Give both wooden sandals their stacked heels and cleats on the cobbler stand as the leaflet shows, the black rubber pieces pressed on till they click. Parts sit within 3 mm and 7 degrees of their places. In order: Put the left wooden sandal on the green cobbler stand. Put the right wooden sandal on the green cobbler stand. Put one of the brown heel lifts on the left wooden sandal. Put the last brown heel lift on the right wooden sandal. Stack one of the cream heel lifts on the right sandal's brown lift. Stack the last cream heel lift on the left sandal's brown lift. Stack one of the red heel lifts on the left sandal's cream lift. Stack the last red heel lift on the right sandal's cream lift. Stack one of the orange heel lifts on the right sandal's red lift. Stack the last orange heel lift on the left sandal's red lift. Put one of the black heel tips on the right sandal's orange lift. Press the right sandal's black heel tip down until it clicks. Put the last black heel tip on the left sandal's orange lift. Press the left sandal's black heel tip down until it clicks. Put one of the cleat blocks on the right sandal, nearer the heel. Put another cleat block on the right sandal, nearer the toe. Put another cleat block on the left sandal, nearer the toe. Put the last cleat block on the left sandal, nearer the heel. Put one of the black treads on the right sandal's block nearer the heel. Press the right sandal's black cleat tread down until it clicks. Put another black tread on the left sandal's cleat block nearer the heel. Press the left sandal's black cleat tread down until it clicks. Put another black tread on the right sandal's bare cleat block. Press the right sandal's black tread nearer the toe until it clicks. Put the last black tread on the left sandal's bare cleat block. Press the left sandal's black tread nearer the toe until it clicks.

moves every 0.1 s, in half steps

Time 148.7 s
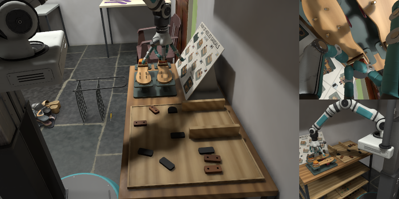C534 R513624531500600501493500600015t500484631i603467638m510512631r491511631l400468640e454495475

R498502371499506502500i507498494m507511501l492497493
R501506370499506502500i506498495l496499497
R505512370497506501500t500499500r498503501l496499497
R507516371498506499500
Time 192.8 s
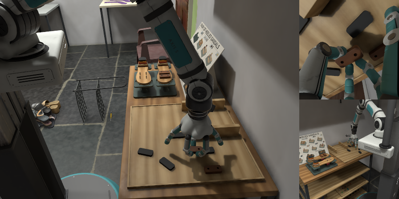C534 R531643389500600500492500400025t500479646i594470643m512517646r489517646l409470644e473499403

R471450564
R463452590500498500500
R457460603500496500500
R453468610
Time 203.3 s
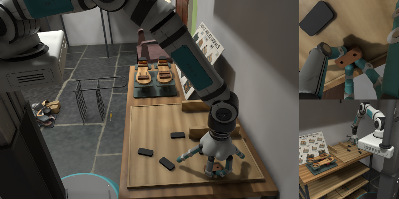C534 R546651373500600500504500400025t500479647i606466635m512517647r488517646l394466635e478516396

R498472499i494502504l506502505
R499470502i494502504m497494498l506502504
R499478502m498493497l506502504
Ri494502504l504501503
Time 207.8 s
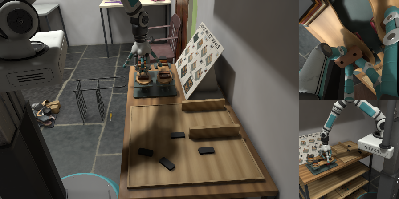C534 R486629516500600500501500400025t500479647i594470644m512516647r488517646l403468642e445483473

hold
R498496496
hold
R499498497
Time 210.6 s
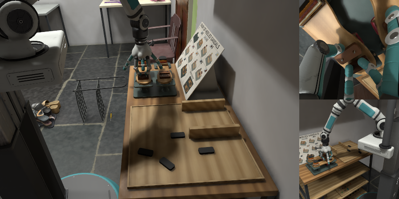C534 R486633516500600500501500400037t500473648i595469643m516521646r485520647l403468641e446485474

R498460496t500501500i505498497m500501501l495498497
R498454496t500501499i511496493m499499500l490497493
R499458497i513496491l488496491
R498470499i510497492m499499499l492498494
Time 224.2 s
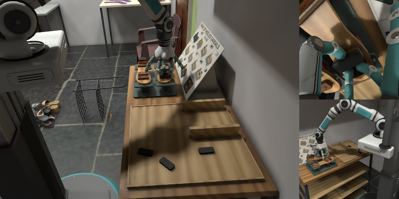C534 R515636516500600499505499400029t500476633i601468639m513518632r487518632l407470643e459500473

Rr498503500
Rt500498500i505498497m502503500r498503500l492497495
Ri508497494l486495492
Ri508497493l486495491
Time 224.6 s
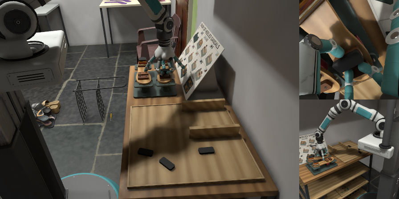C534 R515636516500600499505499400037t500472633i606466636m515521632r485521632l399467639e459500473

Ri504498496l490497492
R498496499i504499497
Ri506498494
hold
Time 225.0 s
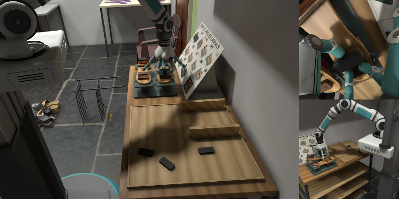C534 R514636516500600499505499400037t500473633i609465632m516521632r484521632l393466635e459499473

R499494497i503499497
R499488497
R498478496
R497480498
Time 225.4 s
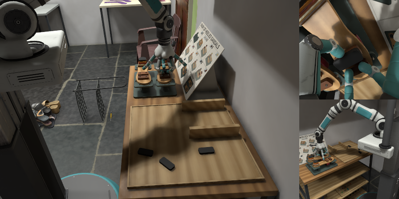C534 R515634516500600499505499400037t500473633i613463629m516521632r484521632l394466635e459498472

R496490502
R496498502502500501500
hold
R499498497
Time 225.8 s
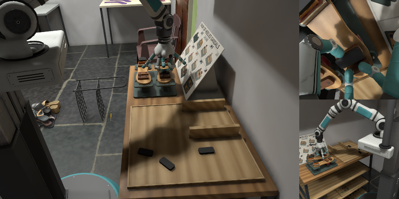C534 R514633517500600500505500400037t500473633i612464629m516521632r484521632l394466635e458497472

hold
Rt500504499m498498500r502498500l494498494
Rt500508499m496495500r504495500
Rt500510500m494492500r506492500
Rt500511500m493491500r507491500
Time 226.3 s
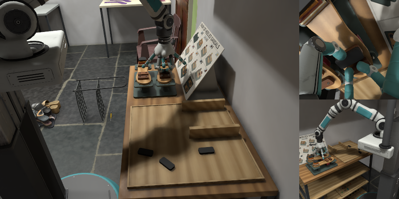C534 R514633517500600500505500400026t500480632i612464629m513517633r488517633l392465634e458497472

Rt500501499m499498499r501498499
Rt500506496i496501504m496494496r504494496l498499498
Rt500502500i501500500m499498500r501498500l495498495
Rt500502499i500500499m499499499r501498499l496498496
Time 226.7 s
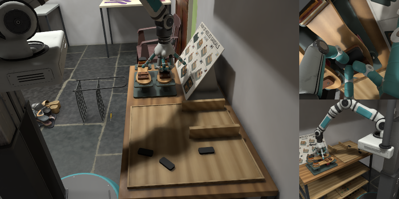C534 R514633517500600500505500400013t500486630i611464631m509512631r491511631l392465634e458497472

Rt500505497i498500501m496495497r504495497l498499498
Rt500501501i501499498m499499501r501500501l496499496
Rt500501500i502499498m499499500r501499500l497499497
Rt500497503i505499495m501502502r499502502l495499495
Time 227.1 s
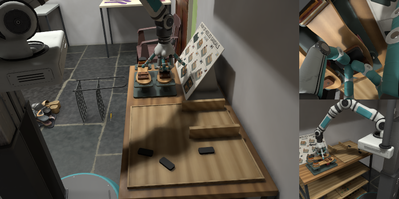C534 R514633517500600500505500400007t500488631i608465634m507510631r493509631l392465633e458497472

R499500497t500499502m500501501r500501501
R498506499t500502499i503499497m499499499r501499499l497499497
R498510499t500500501i504499496m500500501r501500501l496498496
R498512499t500501500m499499500r501500500
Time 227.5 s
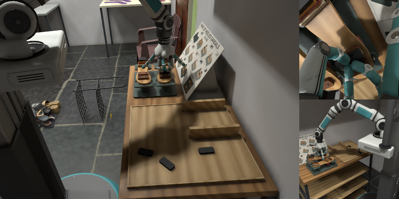C534 R514634517500600500505500400007t500489631i608465633m507510631r493509631l391465633e459498472

R498516496t500503499i502499498m498498499r502498499l498499498
R498522496t500505497i499500501m497496497r504496497l502501501
R499526497t500505497i496501503m496496497r504496497l505502504
R498526499i495502504m497497499l505502504
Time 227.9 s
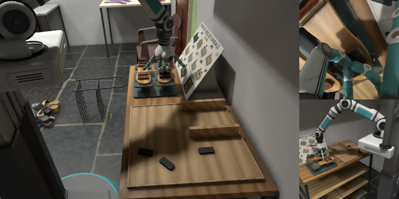C534 R515635517500600500505500400000t500493627i605466636m506507627r493506627l397466638e459499473

R496528500t500501500i495502504l503501502
Ri494502504l501501501
hold
Rt500502500i497501502m497498500r504498500l499500499
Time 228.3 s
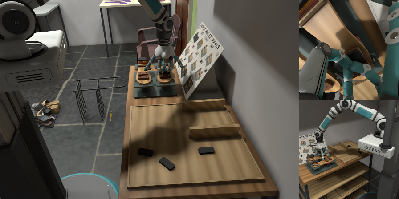C534 R515635517500600500505500400000t500493627i599468641m506507627r493506627l400468640e459500473

Ri496501502
R497518498t500503499i496501502m497497500
R497504498l503501502
R495488492i496501502l504501502
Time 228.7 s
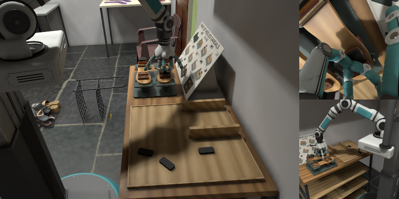C534 R515635517500600500505500400000t500493628i595469643m506506628r493505628l402468641e459499473

R493472484i496501502
R490460462501502498500t500500499i499501501m498500499r503500499l501500500
R484460430501506498500t500492502i509497495m503506501r498507501l492497495
R481470403500508500500t500483504i518494488m508514503r494512502l487496491
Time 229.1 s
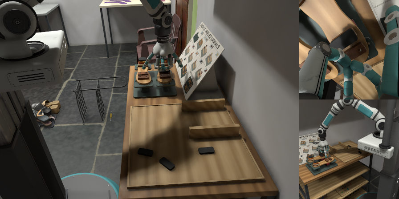C534 R512628507501600500502500400006t500489629i598468641m507509629r493508630l400468640e457491468

R479480387500510500500t500481505i516495488r491515503l488496491
R477488382500510500500t500487503i510497491m508511503r492512503l491497493
R475492378499510502500i506498494l493498494
R475496378499510502500i505498495
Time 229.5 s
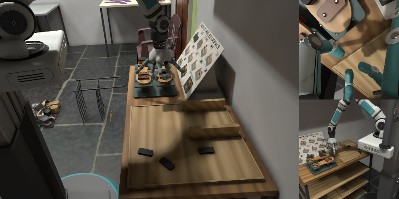C534 R507626482500600501495501400037t500473633i608465634m516521633r484522633l389464631e456480456

R475500378500510500500
R476502376498510499500
R476506376497510501500i502499498
R477508379499510502500
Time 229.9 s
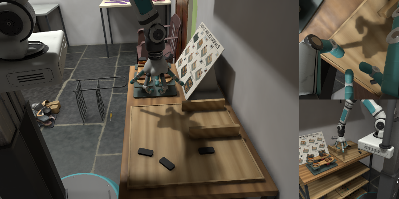C534 R502627456500600500487500401039t500473633i609464633m516522633r484522633l387464629e456475443

R477512379500510500500
R477514379498510499500i504499496
R474518380498510499500
R476522381498510499500
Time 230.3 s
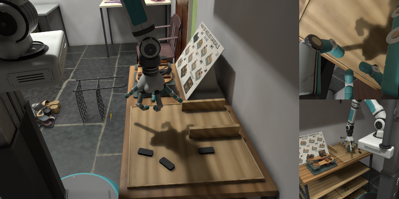C534 R496631430500600501480501402039t500473633i609464633m516522633r484522633l387464629e457473429

R477528382499510502500
R476534383499510502500
R478540384498510499500
R480550397498508499500
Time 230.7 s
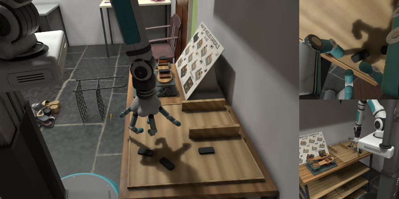C534 R492637409500600501474501404039t500473633i609464633m516522633r484522633l387464629e461478413

R483558415498506499500
R488556442497504501500
R492546470
R496530488498502499500
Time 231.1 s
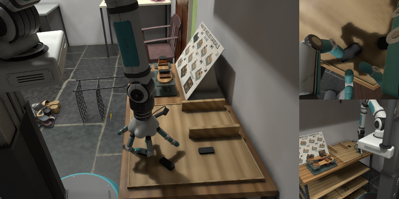C534 R489650395499600500471500404039t500473633i609465633m516522633r484522633l387464629e466487402

R498512496
hold
hold
R499514502
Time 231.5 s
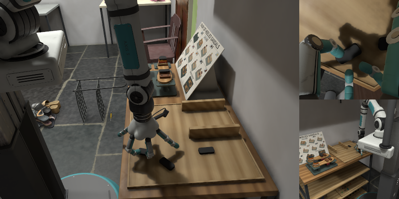C534 R489651395500600500470500405039t500473633i609465633m516522633r484522633l387464629e467489402

R499528502t500502500i504499496m498498500r501498500
R499530502t500506500m497496500r503496500
R500522500m497496500r503496500
R498512499t500505500m497496500r503496500
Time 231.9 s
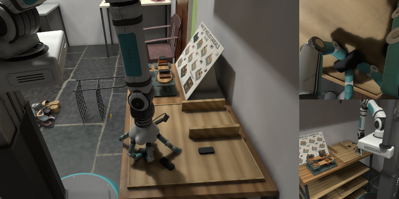C534 R489656395500600500470500405031t500477633i609465633m514519633r486519633l387464629e470494401

Rt500505500m497496500r503496500
Rt500499500m499500500r500499500
Rt500501498i503499497m499498498r501498498l501500501
Rt500502497i500501500m498497497r502497497l504501504
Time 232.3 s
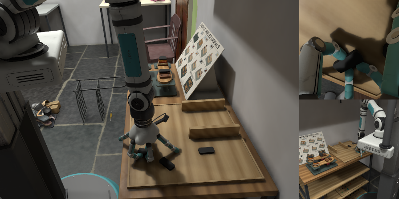C534 R489657395500600500470500405027t500478632i609465633m513518632r487518632l388464630e470494401

R497500501i497501502m498498498r502498498l507502506
R497492501t500503499i496501503l507502506
R496482500i496501503m499498499r501498499l506502505
R496474500i497501502l506502504
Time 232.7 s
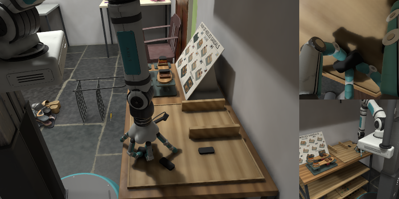C534 R489654395500600500470500405027t500479632i601467639m512518632r488518632l395466636e470492401

R498472499
R500480500m499497499l503501502
Ri503499498r501497499l505502503
Rl506502504
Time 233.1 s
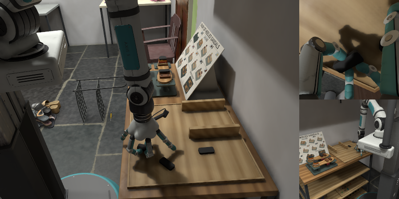C534 R489651395500600500470500405027t500479632i599468641m512517632r488518632l401468640e468489402

hold
R497496501
R498484503
R499468513500498500500
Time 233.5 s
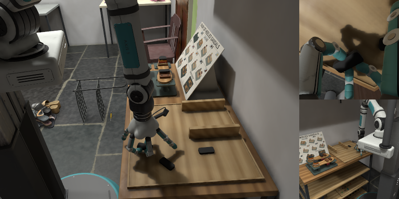C534 R489649396500600500470500405026t500479632i602467639m512517632r488517632l405469643e467488402

R498454538500496500500
R497446563500494500500
R494446587500494500500
R494452604502492501500
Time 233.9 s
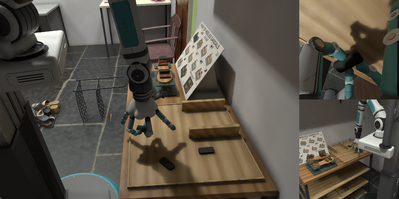C534 R489638411500600500474500403026t500479632i602467639m512517632r488517632l405469643e462479413

R493458613502490501500
R494464615500490500500m500497498r500497498
R493470617500490500500
R495472618502492501500
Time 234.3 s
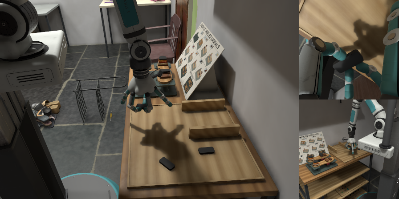C534 R488632433500600499480499402026t500479632i602467639m512517632r488517632l405469643e456473430

R495476618502492501500
R497480619503490499500
R494484620503490499500
R494484620502490501500
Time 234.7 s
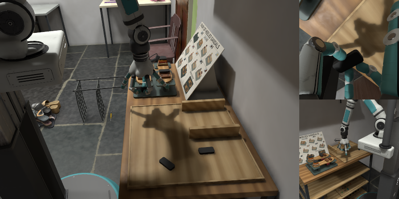C534 R488628458500600499487499401026t500479632i602467639m512517632r488517632l405469643e451471444

R496486621502490501500
R496490621502490501500
R495494618503490499500
R495496618503490499500
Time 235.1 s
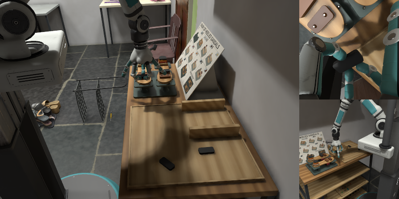C534 R487626488500600499496499400026t500479632i602467639m512517632r488517632l405469643e447473457

R495502618502492501500
R496508616502492501500t500503498m501497499r499497499
R495516602502492501500
R496524581503492499500
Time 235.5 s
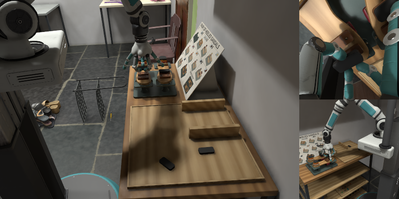C534 R487628511500600499502499400027t500479632i602467639m513517632r487517632l405469643e445480470

R497528547
R499528518
R498518503
hold
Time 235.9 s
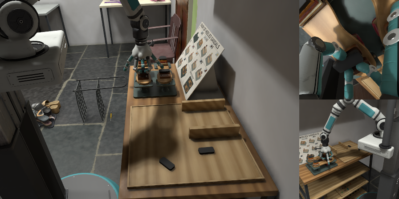C534 R487634516500600500503500400027t500479632i602467639m513517632r487517632l405469643e447486475

hold
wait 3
R500498496
hold
hold
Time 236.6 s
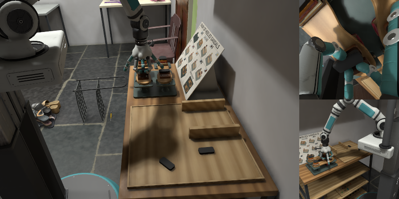C534 R487634516500600500503500400027t500479632i602467639m513517632r487517632l405469643e447486475

R498496496
hold
R499498497
R499504497500498500500
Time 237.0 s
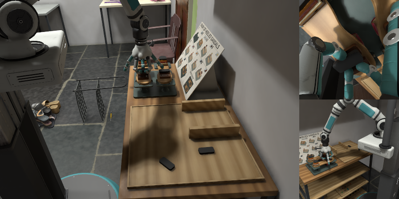C534 R487633516500600500503500400027t500479632i602467639m513517632r487517632l405469643e447486474

R498508496497498501500
R497510498
R498510499
hold
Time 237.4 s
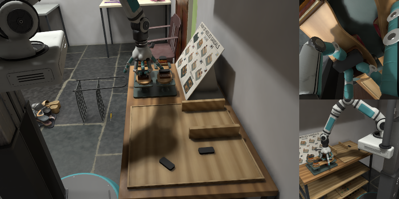C534 R487636516500600499504499400027t500479632i602467639m513517632r487517632l405469643e448488476

hold
hold
Rt500502499r500498499
Rt500501500m500499500r500499500
Rt500499500m500501500r500501500
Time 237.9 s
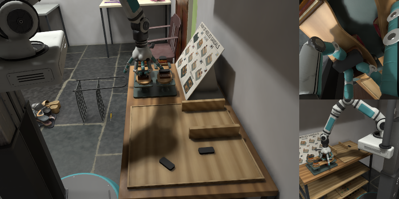C534 R487636516500600499504499400027t500478632i602467639m513517632r487517632l405469643e448488476

Rm501501500r499501500
Rm501501500r499501500
Rt500499500m501501500r499501500
Rt500497500m502503500r498503500
Rt500496500
